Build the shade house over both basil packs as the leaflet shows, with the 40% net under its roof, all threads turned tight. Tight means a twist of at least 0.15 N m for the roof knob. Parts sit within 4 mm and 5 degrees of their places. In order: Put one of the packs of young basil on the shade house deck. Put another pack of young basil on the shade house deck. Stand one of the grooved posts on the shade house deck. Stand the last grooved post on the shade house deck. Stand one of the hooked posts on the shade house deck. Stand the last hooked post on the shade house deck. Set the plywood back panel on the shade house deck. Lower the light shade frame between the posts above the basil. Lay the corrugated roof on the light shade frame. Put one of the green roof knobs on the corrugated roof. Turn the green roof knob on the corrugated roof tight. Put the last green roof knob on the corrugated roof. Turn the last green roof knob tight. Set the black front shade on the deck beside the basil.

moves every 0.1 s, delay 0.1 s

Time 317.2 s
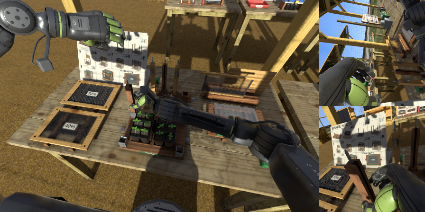C550 R472619359423561515517497598042t516518624i521575625m504576626r487576622l472578609e572588292 L461558365524568569404529505041t515481624i521425626m504425625r488424622l472422609e378557285 E511550

R516487496 L511508500497487488500
R515488496 L512508501497487487500
R516487496 L512509501497487487500
R517486496500501500500e515489499 L512509501497487487500
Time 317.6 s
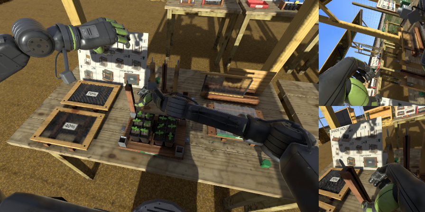C550 R478614358423561516517496598042t516518624i521575625m504576626r487576622l472578609e579586291 L465562366523567570412546485041t515481624i521425626m504425625r488424622l472422609e377558283 E511550

R519485495499503501500e516489498 L512509500496487488500
R520485495499503501500 L513508500496487488500
R522484495500504501500 L513508501497487487500
R523484495500505501500 L512508502497487487500e509521509
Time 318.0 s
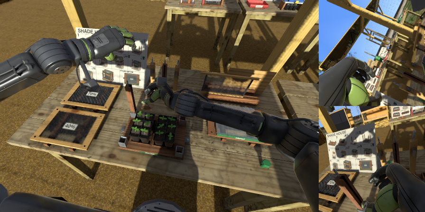C550 R487608356423561518521497598042t516518624i521575625m504576626r487576622l472578609e586582290 L470567367522567571427559466041t515481624i521425626m504425625r488424622l472422609e378563285 E511550

R523486495499505501500 L512508502496487487500e513523511
R522485496499504501500 L512507502496487487500
R522485496500505500500 L512508502497487487500
R523485496500505500500 L512508502497488487500
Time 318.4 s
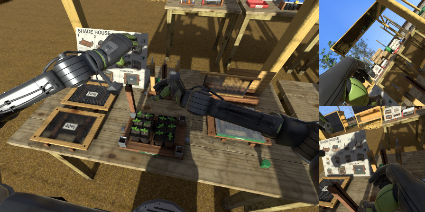C550 R496602355424560523528499596042t516518624i521575625m504576626r487576622l472578609e594580286 L474571368522567571448569450041t515481624i521425626m504425625r488424622l472422609e384573289 E511550

R523485496500505501500 L512508502496488487500
R523485496500505501500e515491493 L512508502496488487500
R523486496500506501500e514490493 L512508501497488487500
R523485496500506501500 L511508501497487487500
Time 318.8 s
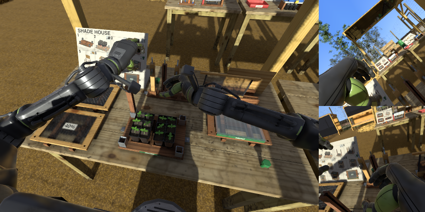C550 R506596354425559530536499593042t516518624i521575625m504576626r487576622l472578609e600577283 L479575370523567571473574439041t515481624i521425626m504425625r488424622l472422609e393586293 E511550

R522485496500506500500 L512508501497488487500
R523486496500506500500 L512509502496488487500
R522485496500506501500 L511508502496488487500
R522485496500506501500 L512508501497488487500
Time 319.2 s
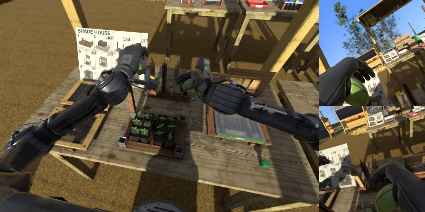C550 R516590353428559537545499589042t516518624i521575625m504576626r487576622l472578609e606574279 L483579371523566571500573432041t515481624i521425626m504425625r488424622l472422609e406598295 E511550

R522486496500506500500 L512509501497488487500e532518502
R522485496500507500500 L511508502497488487500
R522485496500507500500e511489492 L510508502497488487500
R522485496500507500500e512489491 L511509502497489487500
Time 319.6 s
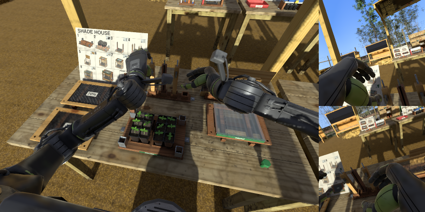C550 R525584352432559544554500584042t516518624i521575625m504576626r487576622l472578609e611571275 L488584372523565572527567431041t515481624i521425626m504425625r488424622l472422609e420607296 E511550

R522485496500507500500e510491491 L511509502497489487500
R521485496500507501500e509492491 L510509502497488486500
R521485496500506500500 L509510503498488486500
R521485496500506500500 L509511503498488487500
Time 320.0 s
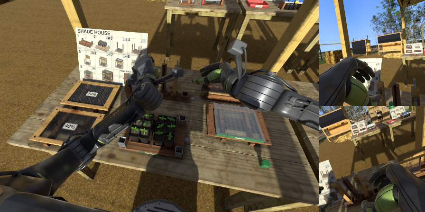C550 R535578350436558550562500578042t516518624i521575625m504576626r487576622l472578609e615567271 L492588374524563573552555435041t515481624i521425626m504425625r488424622l472422609e434612295 E511550

R521485496500507500500 L509511504498488487500e525501501
R520485495500507500500 L508510504498488487500e520496506
R520485495501507500500 L507510505498488486500e522497504
R520485495500507500500 L507511506498487486500e526500500
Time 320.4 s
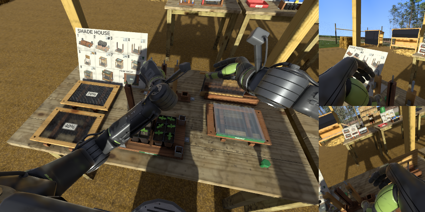C550 R545572349441558557570500572042t516518624i521575625m504576626r487576622l472578609e618563267 L496594376523561576573541445041t515481624i521425626m504425625r488424622l472422609e444614295 E511550

R521485495500507500500 L507512507498487487500
R520485495500507500500 L507512508498488487500
R520485495500506500500 L506512508498488487500
R519485495500506500500 L505513509498487487500e521491504
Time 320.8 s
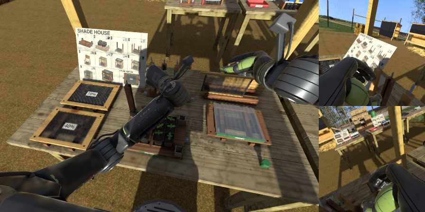C550 R554566347447558563577500564042t516518624i521575625m504576626r487576622l472578609e621560263 L500599379520559578588523460041t515481624i521425626m504425625r488424622l472422609e455613294 E511550

R518487495500506499500 L504514511498487487500e516487510
R515488495500505499500 L503513512498487488500e514485512
R512490496500504500500 L502512510498489490500e511486512
R508493497500503500500 L501508508498492492500e506488511
